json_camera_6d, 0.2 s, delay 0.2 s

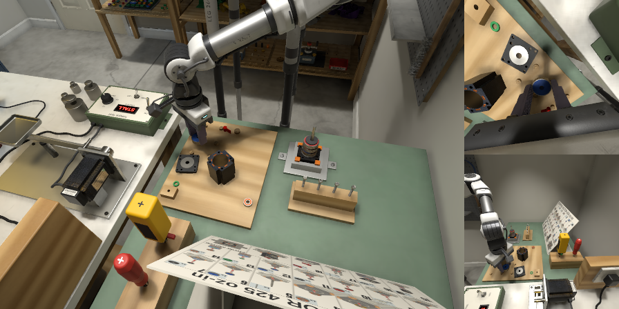R -94 -52 758, 7 63 78, -66 -56 51, 37. Base. Camera 612, -7 -62 -78
{"arm": {"position": [-0.094, -0.052, 0.758], "rotation": [-0.752, 0.545, -0.371, -0.656, -0.558, 0.509], "gripper": 0.037}, "base": [0.000, 0.000, 0.000]}

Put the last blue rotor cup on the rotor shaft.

{"arm": {"position": [-0.013, -0.074, 0.705], "rotation": [-0.921, 0.342, -0.185, -0.382, -0.707, 0.595], "gripper": 0.033}, "base": [0.000, 0.000, 0.000]}
